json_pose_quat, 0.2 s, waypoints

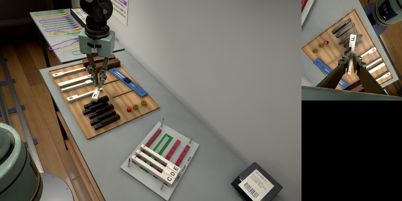R 510 44 131, 0 4 -100, -68 74 3, 11. Base. Camera 142 -604 732, 55 48 -69, 74 -66 13
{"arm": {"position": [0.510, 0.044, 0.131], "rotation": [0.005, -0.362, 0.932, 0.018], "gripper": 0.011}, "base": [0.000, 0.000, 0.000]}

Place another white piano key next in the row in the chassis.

{"arm": {"position": [0.513, -0.019, 0.131], "rotation": [0.000, -0.454, 0.891, 0.000], "gripper": 0.007}}
